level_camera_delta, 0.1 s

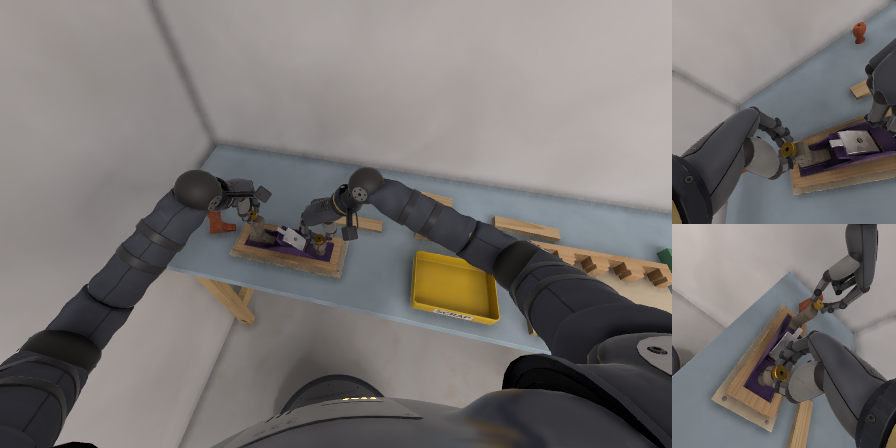R -43 589 375, 1 100 0, -99 1 16, 18, tips 15 30 124, 24 63 125, 7 62 125, -10 40 59, -21 39 54. L -213 536 414, 1 100 0, -3 0 -100, 17, tips 14 -29 124, 24 -62 126, 7 -62 125, -10 -39 60, -21 -40 54. Base. Head -9 55. Camera 678, 0 82 58, 100 0 0

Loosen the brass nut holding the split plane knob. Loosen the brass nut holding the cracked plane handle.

R501500500500447501485t500513496i499494498m500493497r500501498l500501498 L501500500500446501485t504486497i498508498m500506498r500499498l500499499 B500500500
